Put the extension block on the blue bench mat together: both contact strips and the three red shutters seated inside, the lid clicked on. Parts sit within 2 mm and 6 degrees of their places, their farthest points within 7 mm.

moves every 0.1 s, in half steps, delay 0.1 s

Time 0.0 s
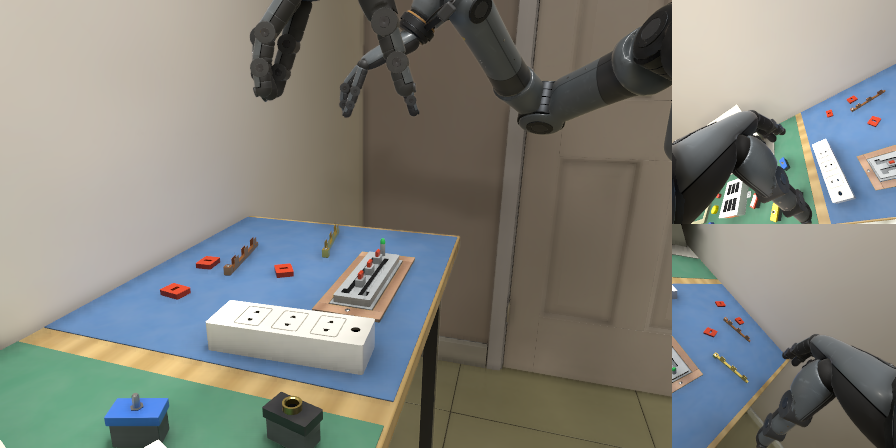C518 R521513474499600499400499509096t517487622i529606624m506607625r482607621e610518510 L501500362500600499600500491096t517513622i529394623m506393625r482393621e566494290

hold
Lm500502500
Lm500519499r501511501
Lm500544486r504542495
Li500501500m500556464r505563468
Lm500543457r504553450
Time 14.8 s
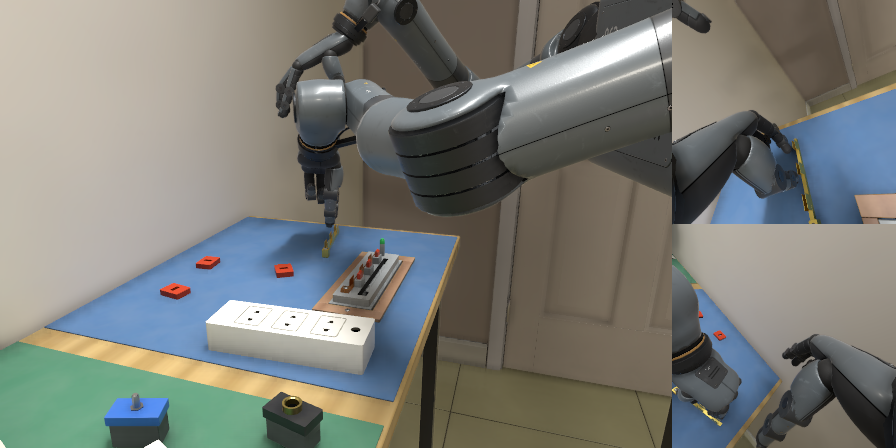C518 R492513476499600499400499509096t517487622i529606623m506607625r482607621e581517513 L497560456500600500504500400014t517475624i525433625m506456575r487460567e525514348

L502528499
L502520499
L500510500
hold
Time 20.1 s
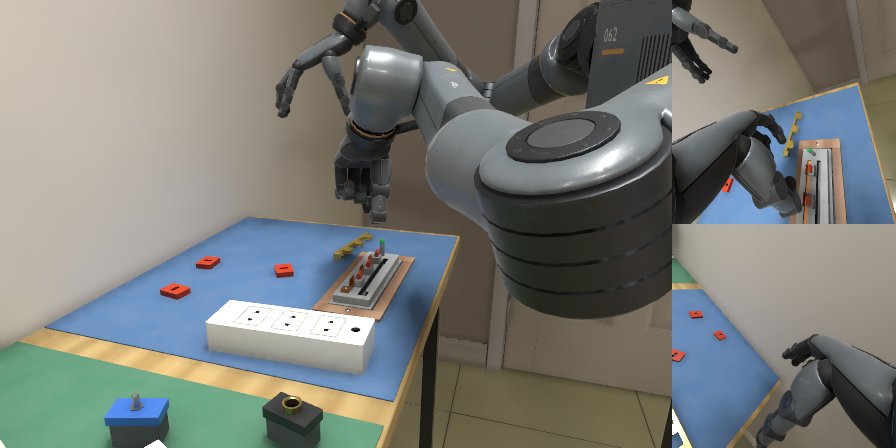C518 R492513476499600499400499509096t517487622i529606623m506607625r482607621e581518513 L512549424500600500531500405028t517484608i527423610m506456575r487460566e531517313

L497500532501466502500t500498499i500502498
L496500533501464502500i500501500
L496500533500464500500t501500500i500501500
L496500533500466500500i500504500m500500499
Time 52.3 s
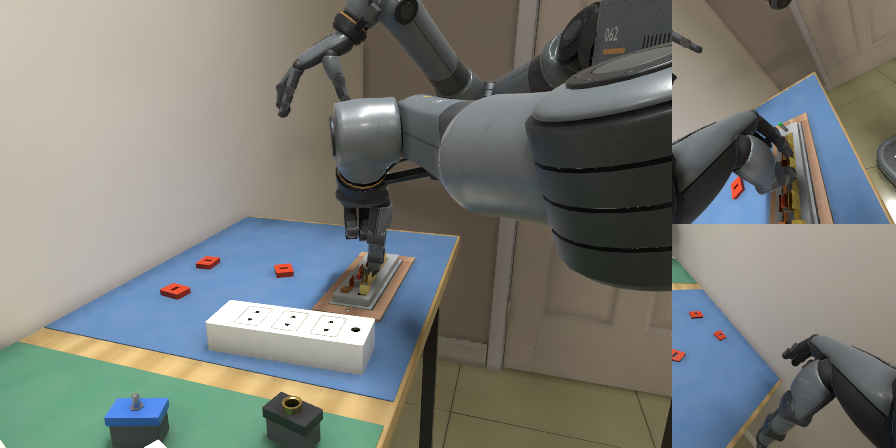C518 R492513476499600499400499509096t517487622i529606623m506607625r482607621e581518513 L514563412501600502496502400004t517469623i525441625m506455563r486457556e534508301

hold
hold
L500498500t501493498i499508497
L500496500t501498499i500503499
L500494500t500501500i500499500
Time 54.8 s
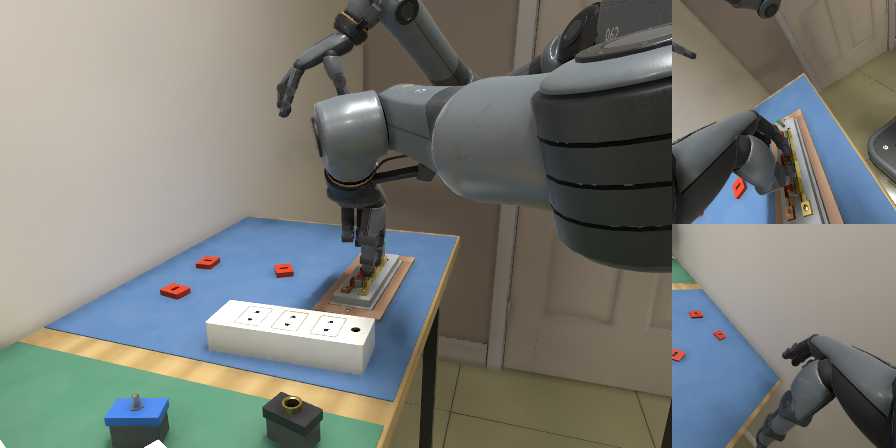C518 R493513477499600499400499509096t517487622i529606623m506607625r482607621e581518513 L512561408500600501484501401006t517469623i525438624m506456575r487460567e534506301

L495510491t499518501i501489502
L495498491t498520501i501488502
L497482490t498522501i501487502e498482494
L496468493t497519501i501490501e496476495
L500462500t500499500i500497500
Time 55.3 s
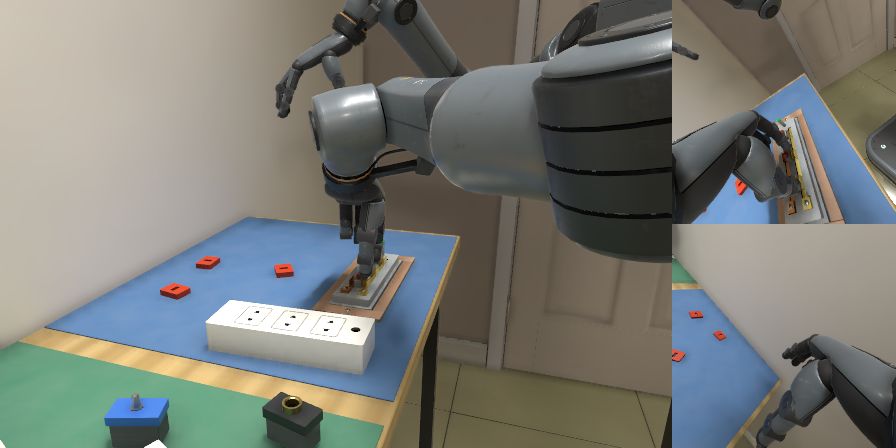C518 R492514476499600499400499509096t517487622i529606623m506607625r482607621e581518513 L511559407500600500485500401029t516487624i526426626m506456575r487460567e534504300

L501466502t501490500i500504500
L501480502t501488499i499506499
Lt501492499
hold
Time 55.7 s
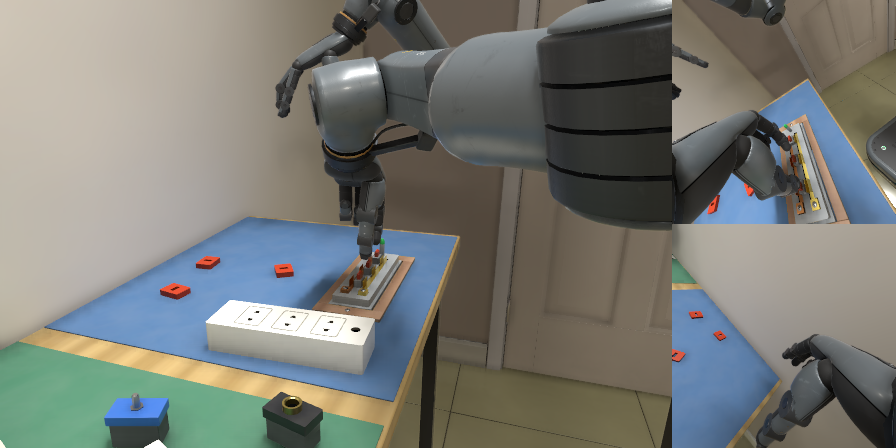C518 R492513476499600499400499509096t517487622i529606623m506607625r482607621e581518513 L511553407500600499485499401020t516479624i526429625m506456575r487460567e533501299

Lt500498500i500501500
hold
Lt500503501i500495502
Lt500514502i502483503
Lt500527501i502474501
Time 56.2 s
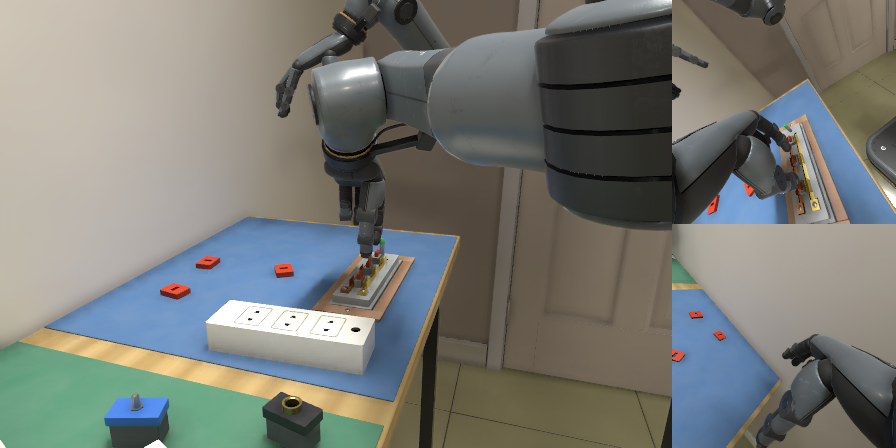C518 R492513476499600499400499509096t517487622i529606623m506607625r482607621e581518513 L511553407500600499485499401020t517478624i526427626m506456575r487460567e533501300

Lt500531498i502474498
Lt500523496i502480496
hold
hold
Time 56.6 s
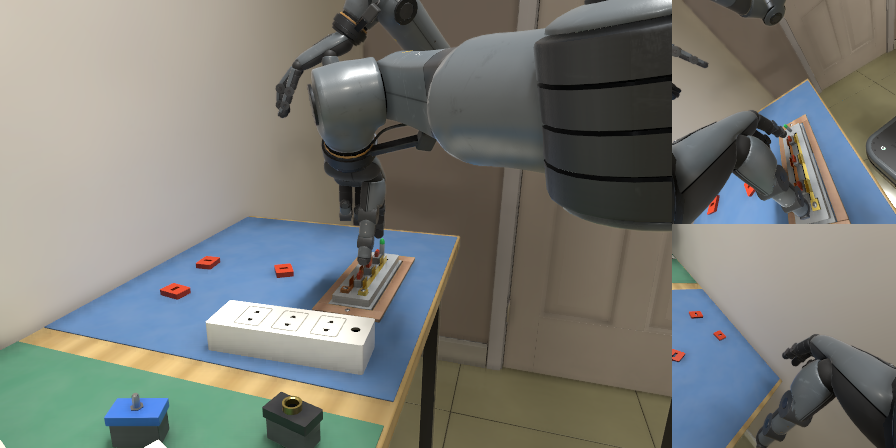C518 R492513476499600499400499509096t517487622i529606623m506607625r482607621e581518513 L511553407500600499485499401068t516511622i529396624m506456575r487460567e533501300

hold
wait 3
L498498501t501498501i500501500
L485494507500492500500t500487502i499506501
L469490514500484500500t500483500i499511501
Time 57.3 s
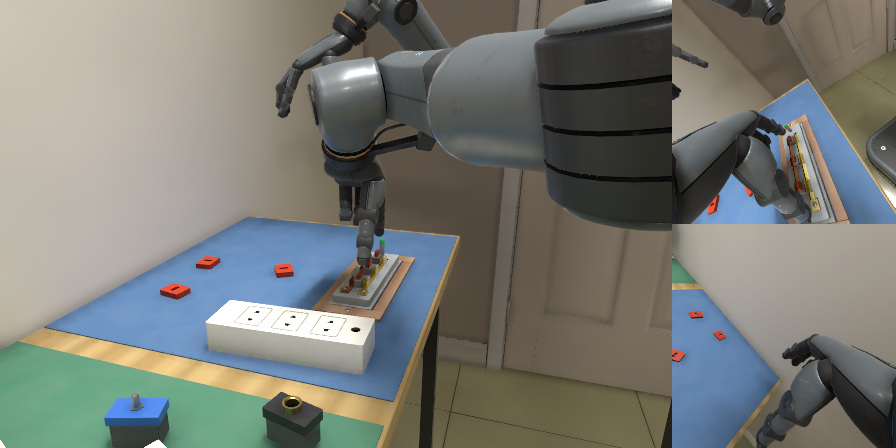C518 R492513476499600499400499509096t517487622i529606623m506607625r482607621e581518513 L511553407500600499485499401069t517512622i529396624m506456575r487460567e533501300

L453492523500476500500t500485497i499514499
L442496529500472500500t500489491i499513495
L436500530500470500500t500489486i499512489
L436500530501468502500t500490488i499512486
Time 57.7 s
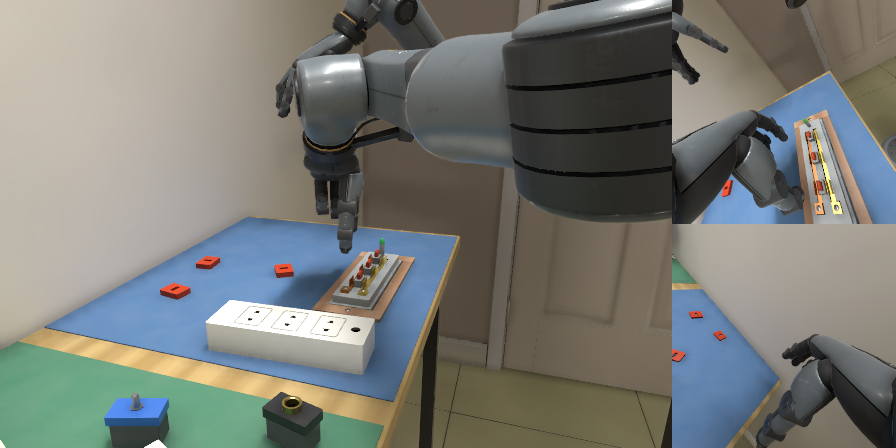C518 R492513476499600499400499509096t517487622i529606623m506607625r482607621e581518513 L500552412501600499504499400041t517492618i527413622m506456575r487460567e529502306

L437500532501468502500t500497498i500504498
L437500532503468501500t501497500i500503499m500500498r500500498
L438504530501470502500t500498498i500502497m500500501r500501500
L445512525501474502500t500500499i500501498m500501500r500500499e486502536
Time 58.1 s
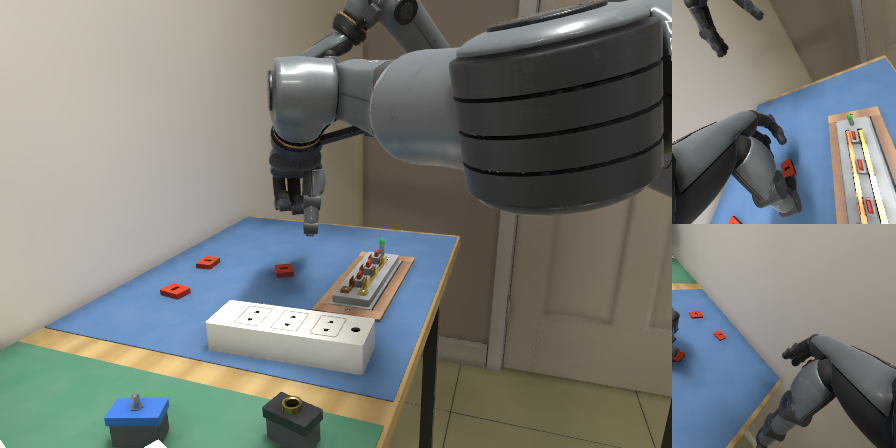C518 R492513476499600499400499509096t517487622i529606623m506607625r482607621e581518513 L486552419501600500527499404030t517485612i527421615m506456574r487460566e526503315

L462526518501480502500t500498500i500502500m500500499r500500499
L476536512501488502500t500501499i500499498m500499500r500500501
L491540505500494500500t500501500i500499499m500499500r500500501
L498534501t500499499i500501499m500500499r500499500
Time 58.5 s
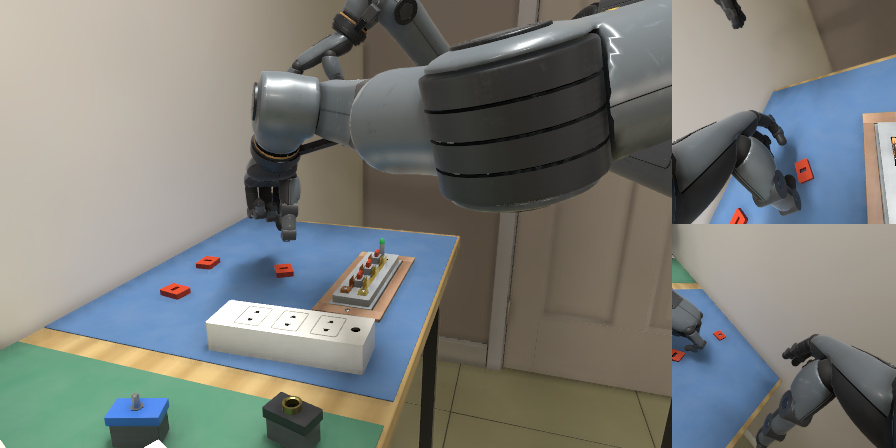C518 R492513476499600499400499509096t517487622i529606623m506607625r482607621e581518513 L479558423500600499539499408028t517484610i527423611m506456574r487460566e525506319

L499522498t501495499i500505499m500500497r500500497
Lr500500497
Lt500496499m500500497r500500497
Lt499503499i500498499m500500503r500500503
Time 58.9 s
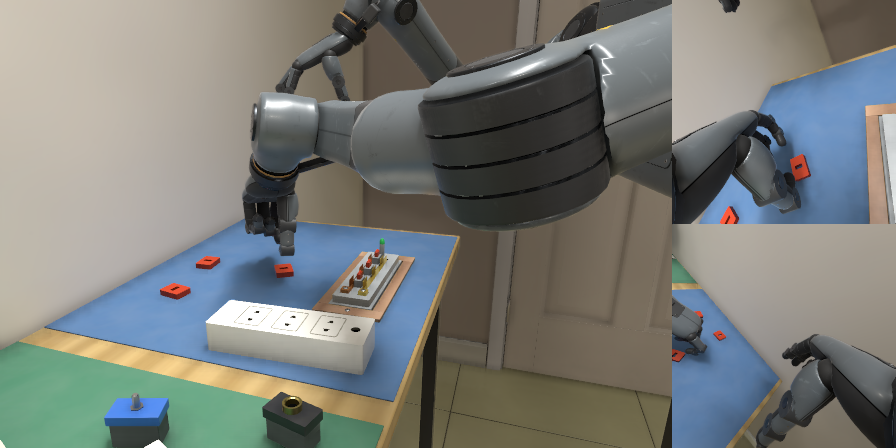C518 R492513476499600499400499509096t517487622i529606623m506607625r482607621e581518513 L479562422501600499539499408022t518480609i526427610m506456572r487460564e525507320

L500502500
L500512500501500502500
L502524499r500500501
L502532499
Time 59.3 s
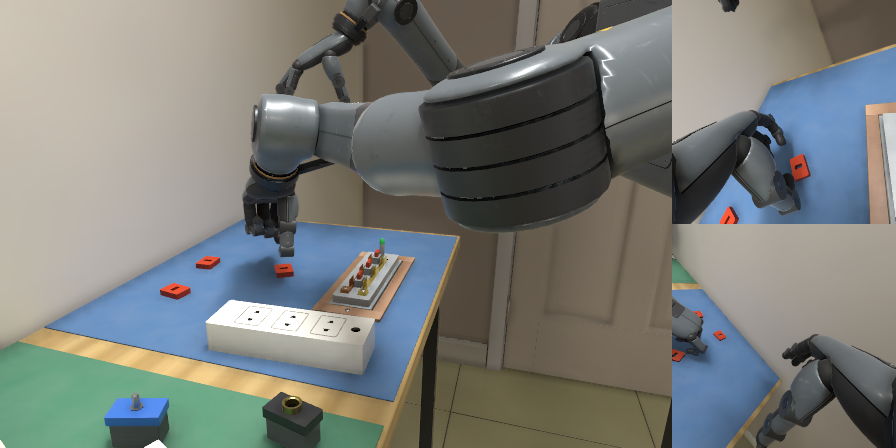C518 R492513476499600499400499509096t517487622i529606623m506607625r482607621e581518513 L479563423500600500539500408027t517483608i527424609m506456575r487460567e526509320

L501534502
L500530500
L500524500
L500512500501500502500
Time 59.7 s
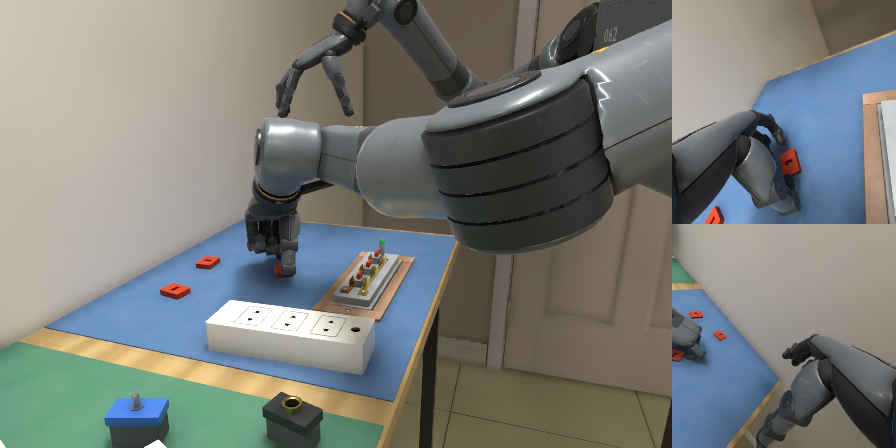C518 R492514476499600499400499509096t517487622i529606623m506607625r482607621e581518513 L479570423500600500539500408027t517484608i527424609m506456575r487460567e526512320

hold
hold
Lt501497500i500503500
Lt500495500i499505500
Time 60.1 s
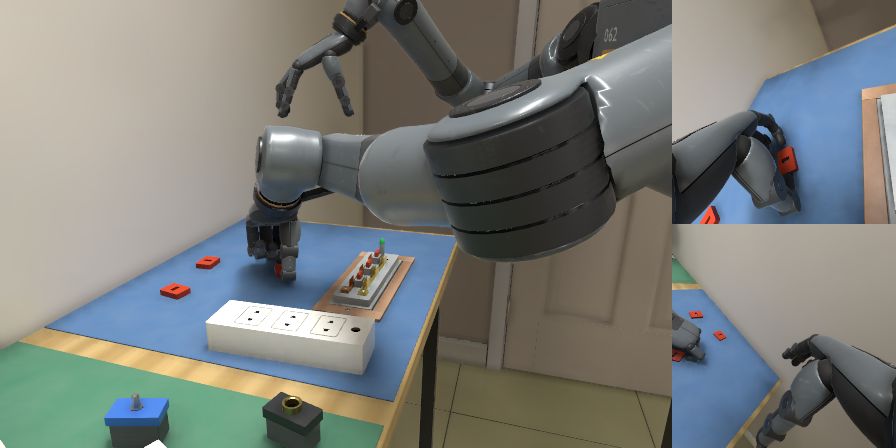C518 R492513476499600499400499509096t517487622i529606623m506607625r482607621e581518513 L479571423499600500539500408026t517483608i527425609m506456575r487460567e527512320

hold
Lt500496500i500505500
Li499505500
Lt500498500i499505500
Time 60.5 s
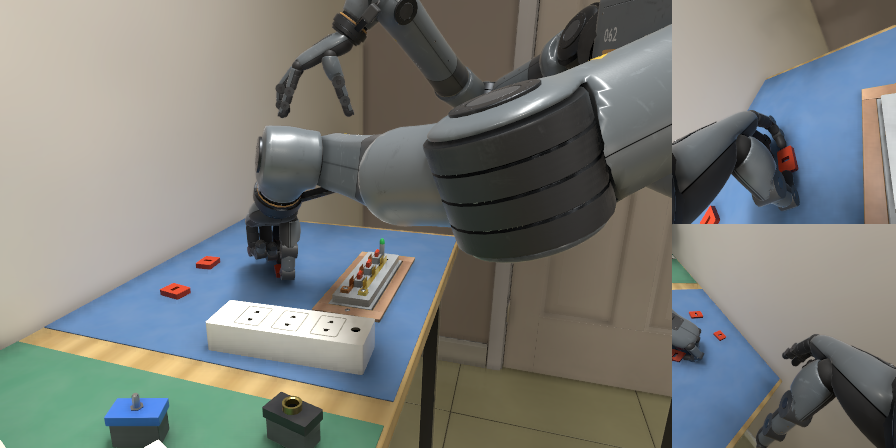C518 R492513476499600499400499509096t517487622i529606623m506607625r482607621e581518513 L479571423499600500539500408018t517478608i526431609m506456575r487460567e527512320

Li500501500
Lt500500499i500502498r500500499
Lt501497499i500504498m500501497r500500497
hold
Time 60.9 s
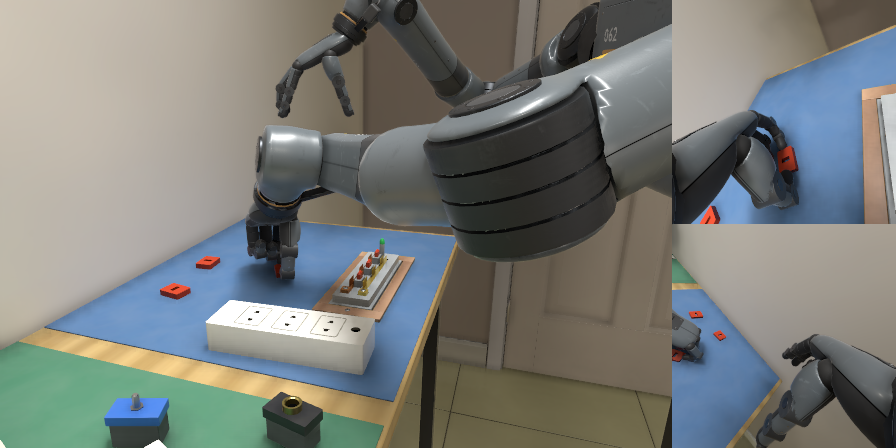C518 R492513476499600499400499509096t517487622i529606623m506607625r482607621e581518513 L479571423499600500539500408017t517478608i526433609m506456574r487460566e527512320

L500498500t501498499i500502499m500500497r500500497
L500484500t500497499i499504499m500500497r500500497
L502466499i500505499m500500497r500500497
L504442499500498500500t500497499m500500497r500499498
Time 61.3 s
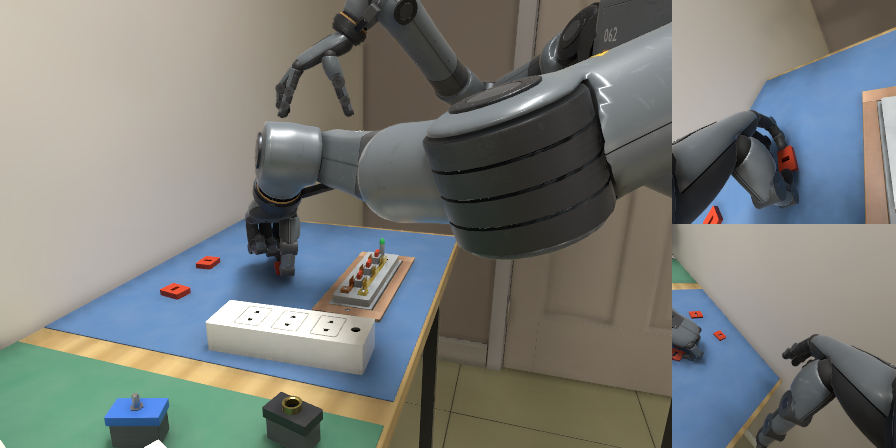C518 R492514476499600499400499509096t517487622i529606623m506607625r482607621e581518513 L479568423499600500539500408016t517477608i526432609m506456570r487460562e526511320

L510428499499492498500
L525440501497482499500
L539466498496472499500e502492487
L546484498497466499500e503500491
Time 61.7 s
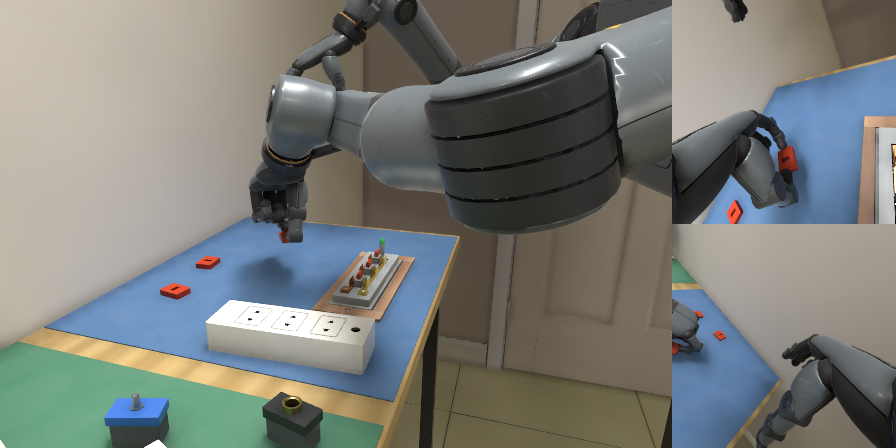C518 R492514476499600499400499509096t517487622i529606623m506607625r482607621e581518513 L484556422500600498550499414016t517477608i526432610m506456568r487459561e526507317

L546496498497464497500
L546500498497464497500
L546500498497464497500
L546500498497464497500
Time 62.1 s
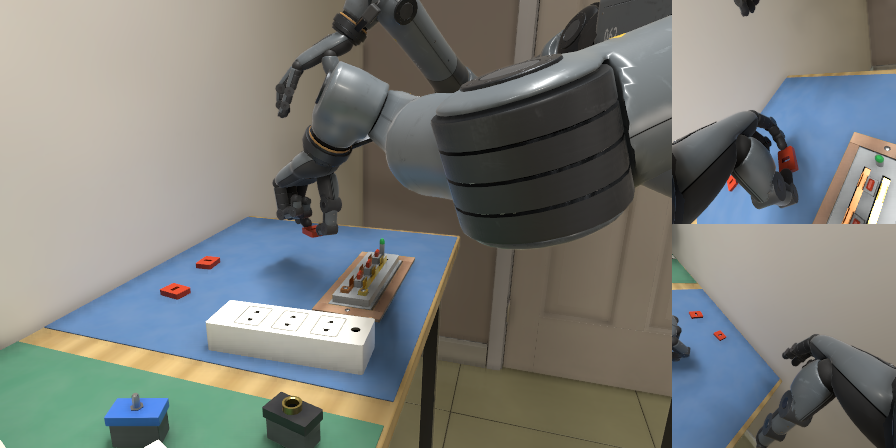C518 R492513476499600499400499509096t517487622i529606623m506607625r482607621e581518513 L493555422502600497572496430016t517477608i526432610m506456568r487459561e527510317

L546500500497464497500
L546502498497464497500
L544502499497466497500
L544500499497466497500
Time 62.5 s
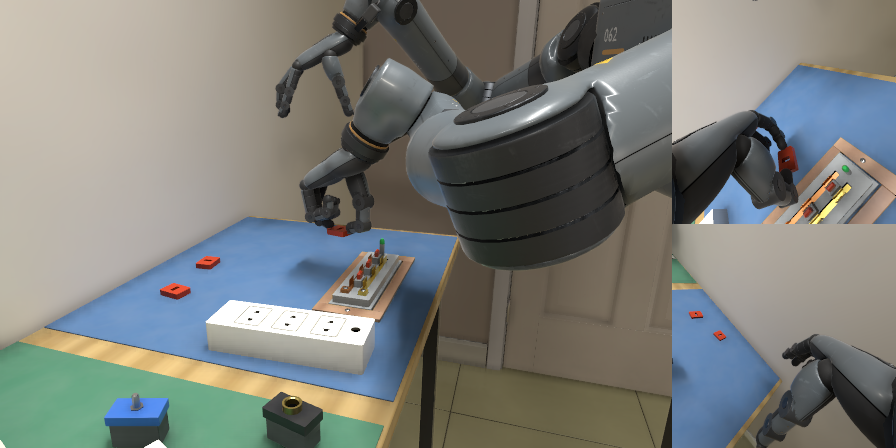C518 R492513476499600499400499509096t517487622i529606623m506607625r482607621e581518513 L503555421505600496587493452016t517477608i526432610m506456568r487459561e527514320

L546498498497464497500
L545502497497464497500
L543506497497468497500
L531518499497476497500e503516522
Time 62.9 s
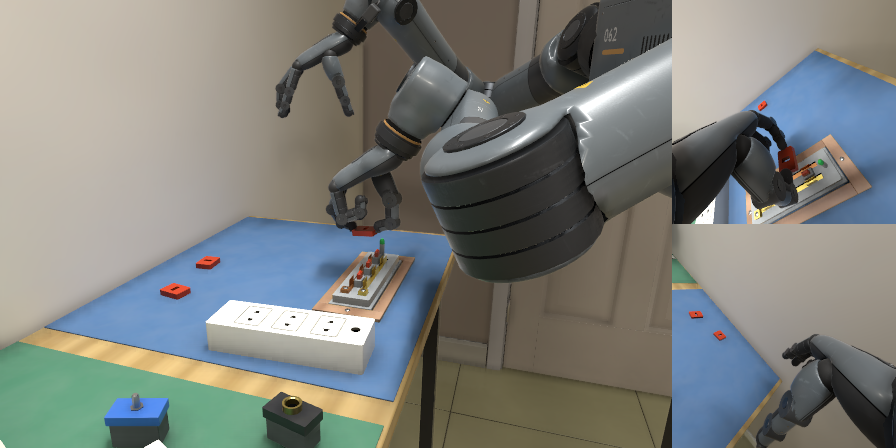C518 R492513476499600499400499509096t517487622i529606623m506607625r482607621e581518513 L513556421508600496597491476016t517477608i526432610m506456568r487459561e528518326

L519526500499486498500e502508512
L508518500500494500500e501504504
L502506499e502504499
hold
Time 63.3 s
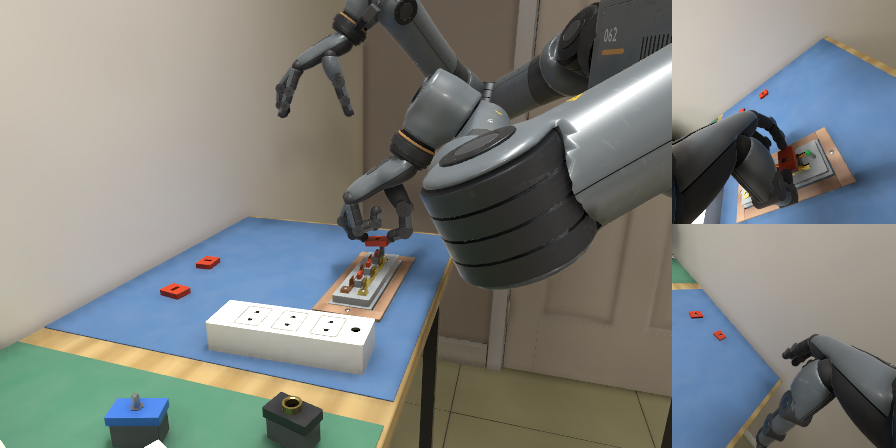C518 R492513476499600499400499509096t517487622i529606623m506607625r482607621e581518513 L515559421509600496598490483016t517477608i526432610m506456568r487459561e528520328

hold
L501502502502498512500
L501506502505494522500
L503506501505496517500
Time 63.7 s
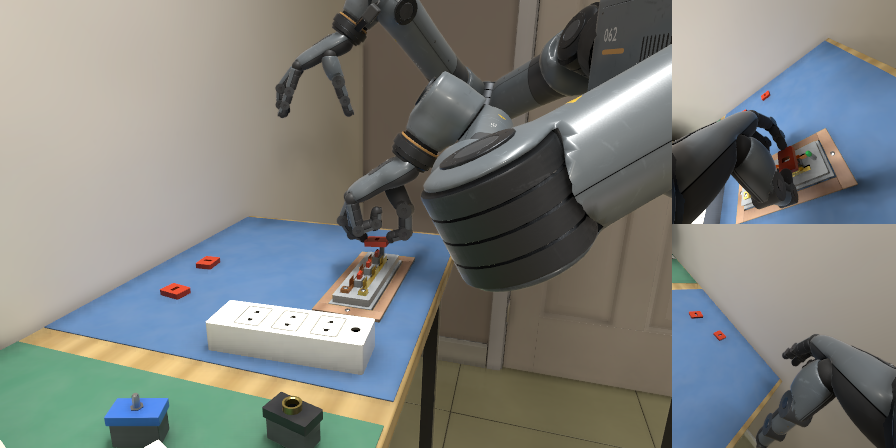C518 R492514476499600499400499509096t517487622i529606623m506607625r482607621e581518513 L515560421501600498599498484016t517477608i526432610m506456568r487459561e529520328

L502506499
L499506498
L500510500
L500510500
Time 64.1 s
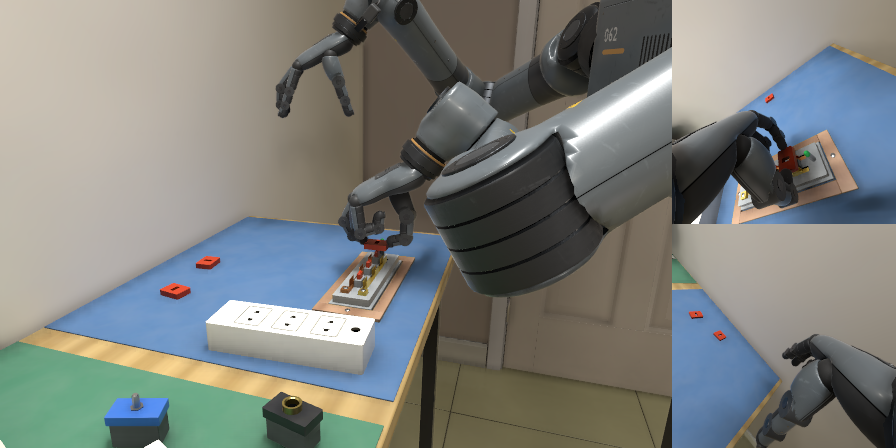C518 R492513476499600499400499509096t517487622i529606623m506607625r482607621e581518513 L515561421498600499599502485016t517477608i526432610m506456568r487459561e529521327

L502508499
L500508500
L500508500
L500508500
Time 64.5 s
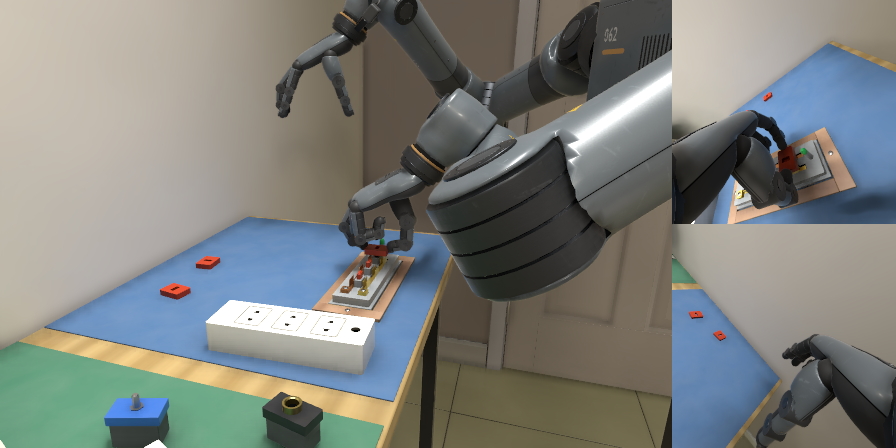C518 R492513476499600499400499509096t517487622i529606623m506607625r482607621e581518513 L515563421498600499599501485016t517477608i526432610m506456568r487459561e529522327

L500506500
L500504500
hold
hold
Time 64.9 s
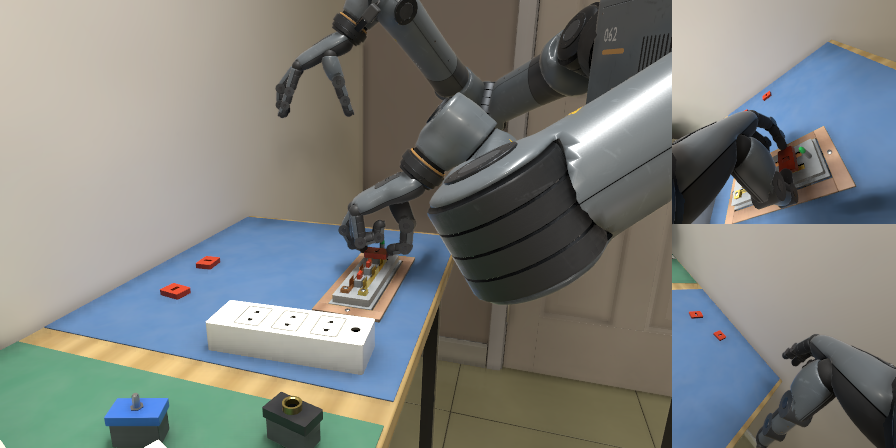C518 R492513476499600499400499509096t517487622i529606623m506607625r482607621e581518513 L515564421498600499599502485016t517477608i526432610m506456568r487459561e530522327

L500500500t500499500i500503499
L500498500t500501500i500501500
L500496500i500499500
L500494500t500502500i500498500
L500482500t500502500i500497500
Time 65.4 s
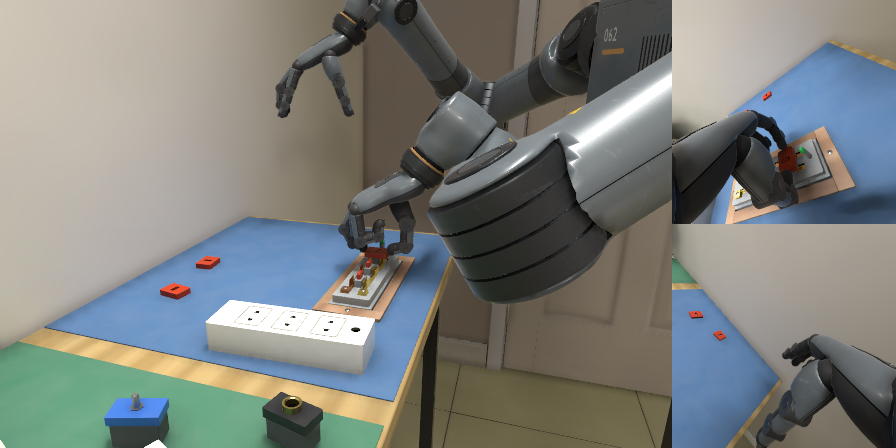C518 R492513476499600499400499509096t517487622i529606623m506607625r482607621e581518513 L515563421499600499599501485018t517478608i526431610m506456568r487459561e530522327

L495466497t500503500i500497500
L472454492500502500500t500506500i500493500m500500503r500501503e487472492
L445450486500504500500t500504499m500500505r500501504
L416466480500506500500i500496499m500500505r500501504
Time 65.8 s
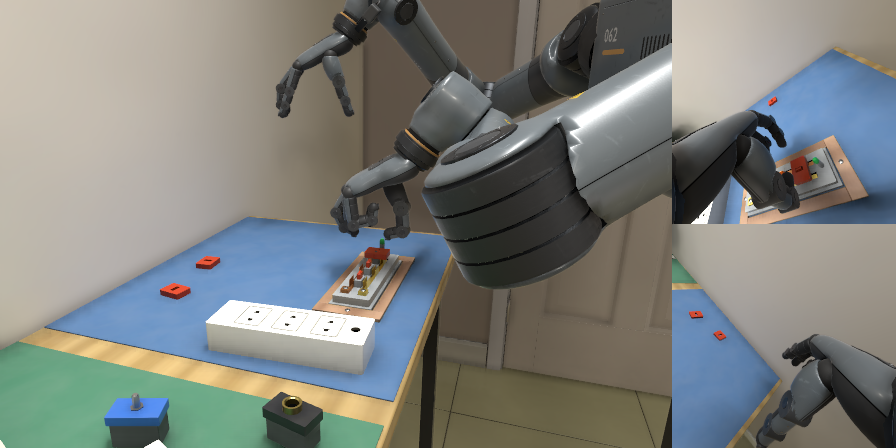C518 R492514476499600499400499509096t517487622i529606623m506607625r482607621e581518513 L509555420498600499599502483026t517483608i527425610m506456571r487460563e527517325

L401488476499508498500m500500504r500500503
L396500476499508498500
L394500474500508500500e497474478
L394498474501508502500e497474482
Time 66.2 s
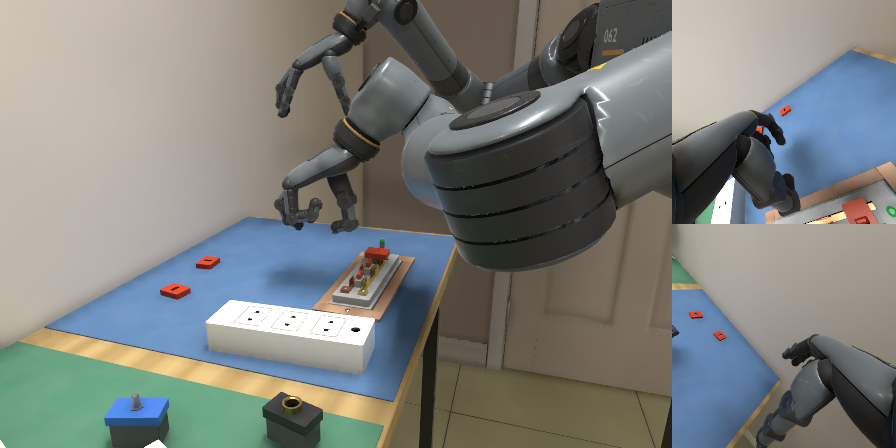C518 R492513476499600499400499509096t517487622i529606623m506607625r482607621e581518513 L487553415500600499597500478026t517483607i527424609m506456575r487460566e527512320

L396498474503508501500e495478491
L396500474502508499500e494482500
L394500476500508500500e492482507
L394500476500508500500e490484516
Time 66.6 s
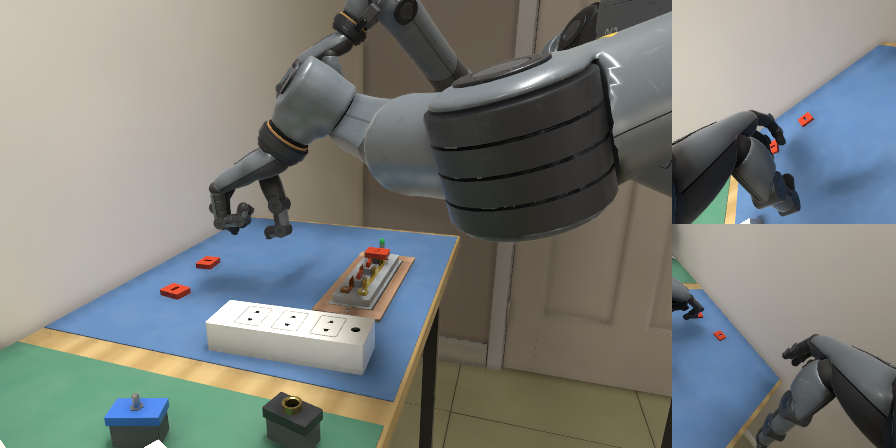C518 R492513476499600499400499509096t517487622i529606623m506607625r482607621e581518513 L465553409500600499596499472026t517483607i527424609m506456575r487460566e525507319

L397502478500506500500e490486522
L407516478501506502500e491494526
L425530481501506502500
L457540490
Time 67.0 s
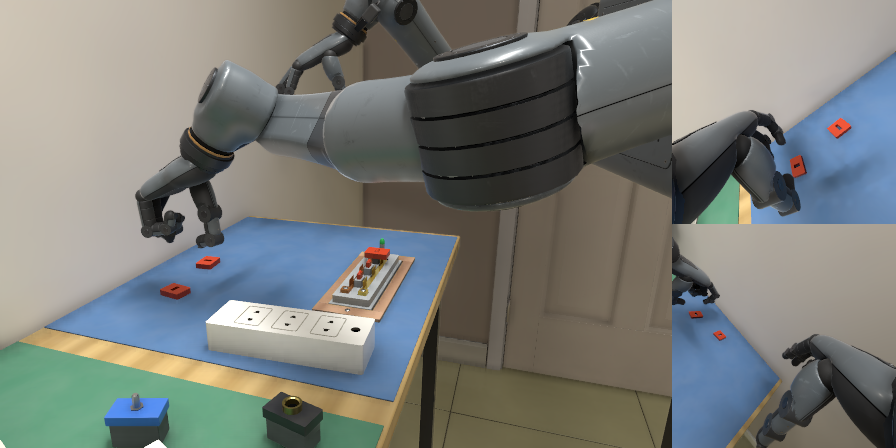C518 R492514476499600499400499509096t517487622i529606623m506607625r482607621e581518513 L445556405501600499594499467026t517483607i527424609m506456575r487460566e523506325

L485540498
L501528502
hold
L502502499
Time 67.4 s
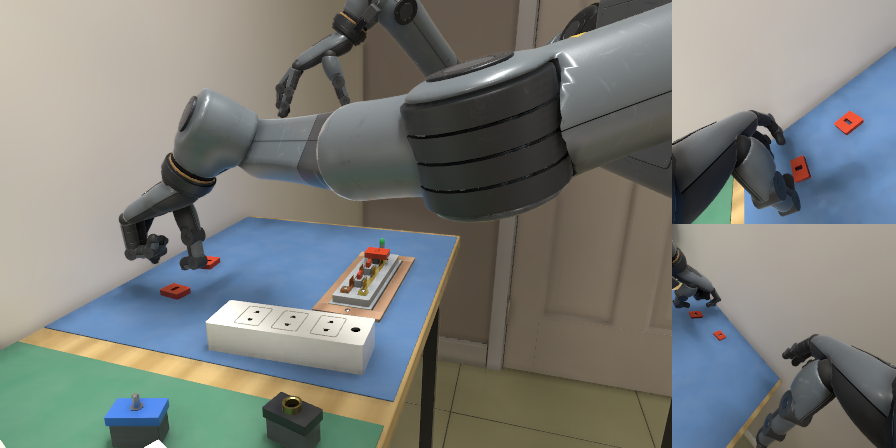C518 R492513476499600499400499509096t517487622i529606623m506607625r482607621e581518513 L443561405500600499594500467026t517483607i527424609m506456575r487460566e524508327

hold
L502502499
L502512499
L502526499
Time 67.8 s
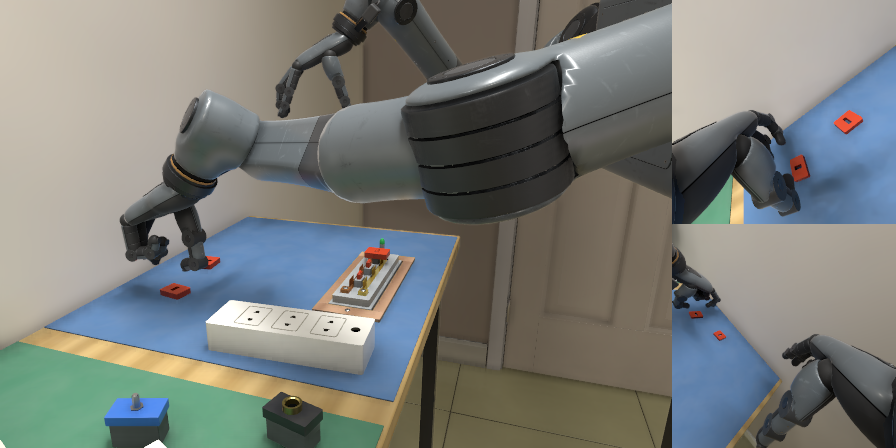C518 R492513476499600499400499509096t517487622i529606623m506607625r482607621e581518513 L443563404500600499594500467026t517483607i527424609m506456575r487460566e524509326

L502534499
L501536497
L499530498502500499500
L500522500
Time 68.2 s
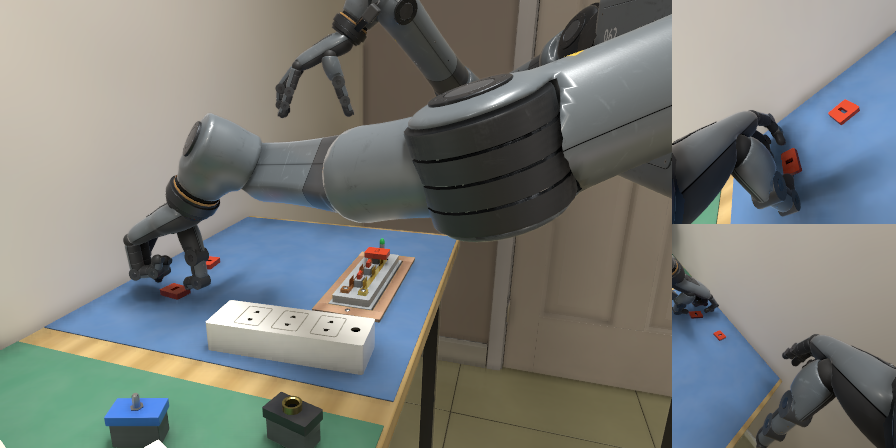C518 R492514476499600499400499509096t517487622i529606623m506607625r482607621e581518513 L443570404500600499594500467026t517483607i527424609m506456575r487460566e525512327

L500512500
hold
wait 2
Lt500495500i499505500
hold
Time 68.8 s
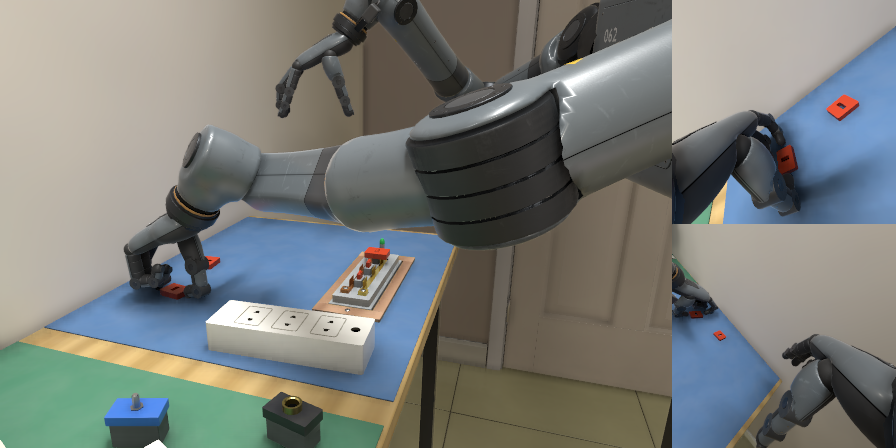C518 R492513476499600499400499509096t517487622i529606623m506607625r482607621e581518513 L443571404500600500594500467025t517483607i527425609m506456575r487460566e525513328

hold
Li499505500
Lt500498500i499505500
Li499505500
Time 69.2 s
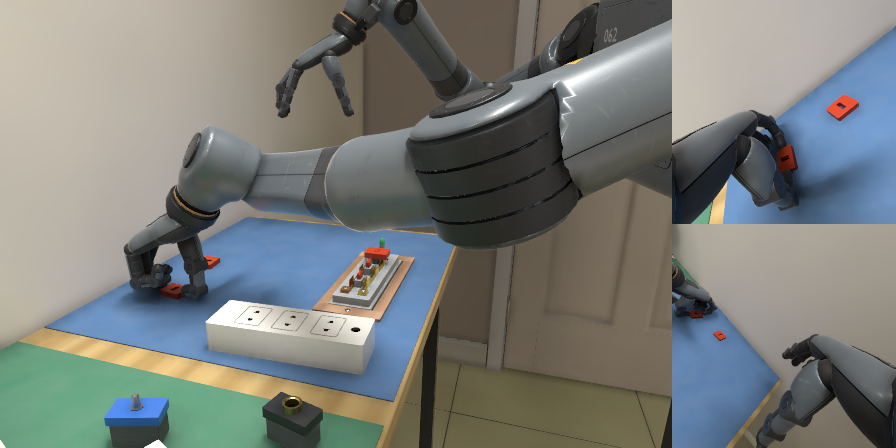C518 R492513476499600499400499509096t517487622i529606623m506607625r482607621e581518513 L443571404500600500594500467018t517478607i526431609m506456575r487460566e525513328

Lt500501500i500501499
Lt501499500i500502499m500500499r500500499
Lt501496499i500504498m500500497r500500497
Lt501495499i500505498
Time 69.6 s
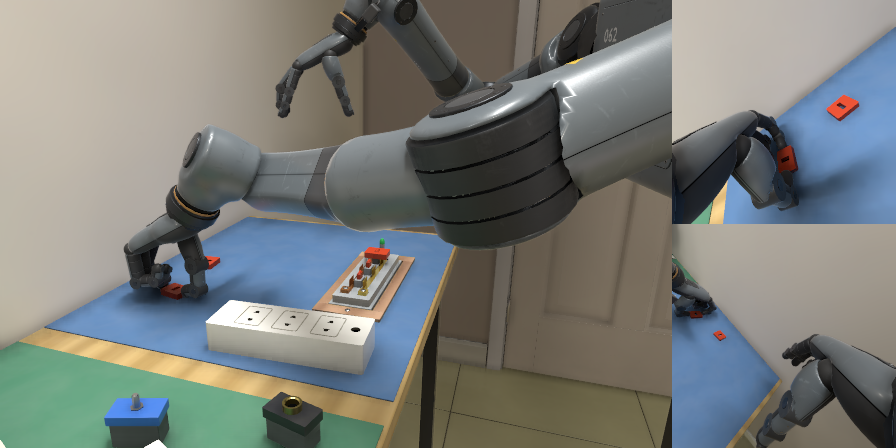C518 R492513476499600499400499509096t517487622i529606623m506607625r482607621e581518513 L443571404500600500594500467017t517478607i526432609m506456574r487460565e525513328

L500490500t501494499i500506498m500500497r500500497
L500474500i499507498m500500497r500500497
L503450501m500500497e493474490
L506428500t500494498m500500497r500500497e491466486
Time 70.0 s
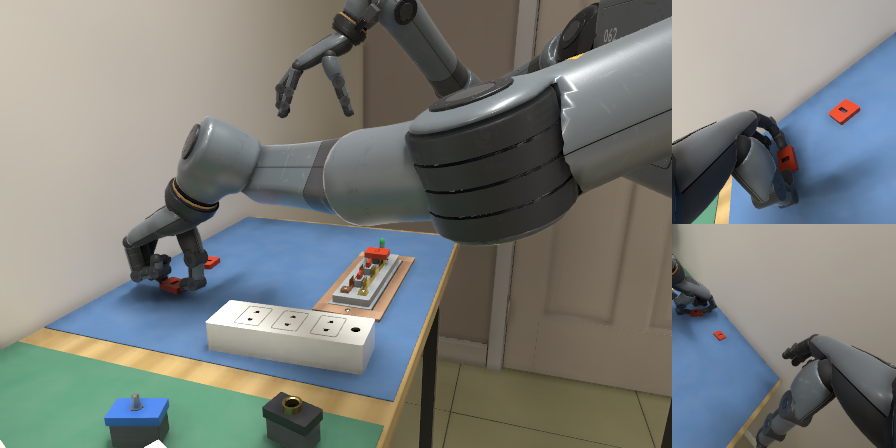C518 R492514476499600499400499509096t517487622i529606623m506607625r482607621e581518513 L443566404500600500594500467016t517477608i526433609m506456570r487460561e524510326

L528426502497498499500m500500497r500500497e495468478
L563448506497496497500e503480468
L589472510499494496500m500500497r500499498
L602490510499492496500
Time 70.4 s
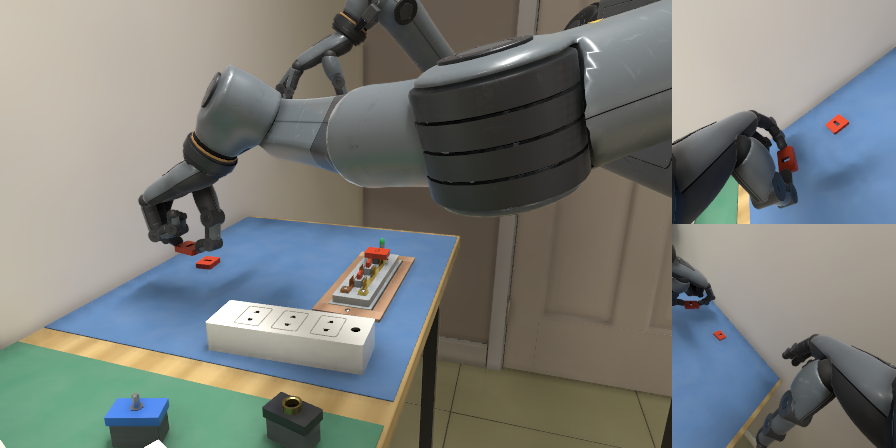C518 R492514476499600499400499509096t517487622i529606623m506607625r482607621e581518513 L452555405501600499595499469016t516477608i526433609m506456567r487460559e524506322

L605498509496492495500
L608502510496492495500t502495498m500499498r500499499
L609502512498492494500e510510484
L608502510498492494500e507510489
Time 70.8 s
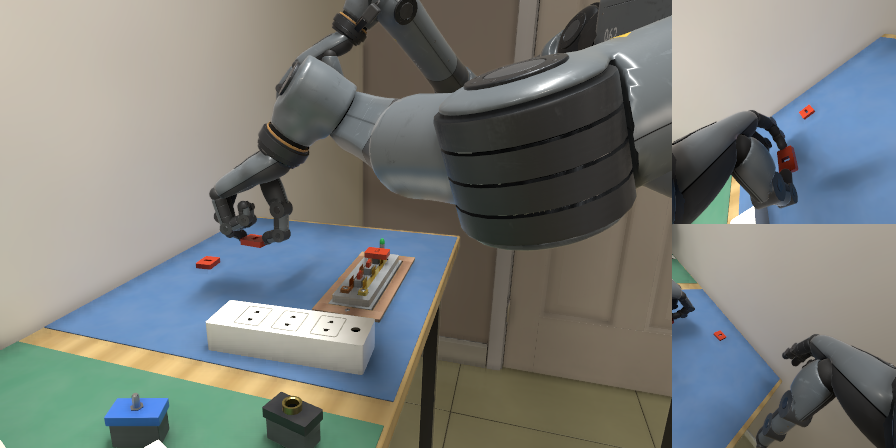C518 R492513476499600499400499509096t517487622i529606623m506607625r482607621e581518513 L478554407504600498597496475016t517477608i526433609m506455564r487458557e527509315

L608502510496494495500e506514498
L610504512496494495500e504518507
L606504511498492494500e503518510
L600508511498492494500e502520514
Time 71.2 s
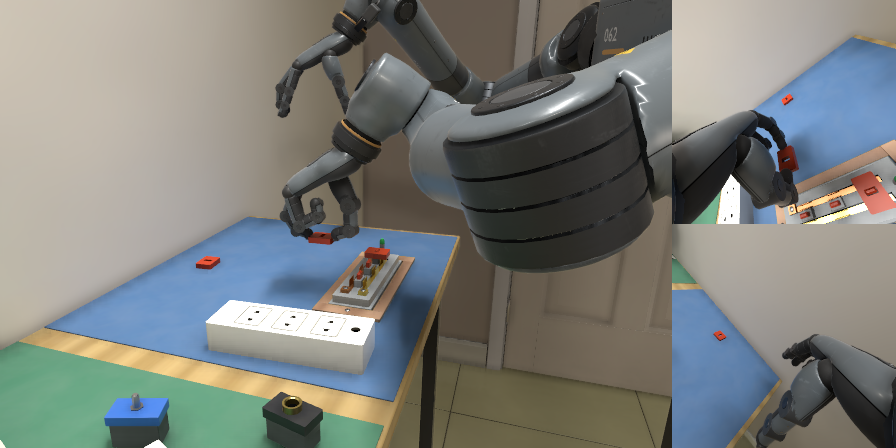C518 R492513476499600499400499509096t517487622i529606623m506607625r482607621e581518513 L498554409506600497598493480016t517477608i526433609m506455564r487458557e528511315

L576518508
L542530506499498496500
L515530502
hold
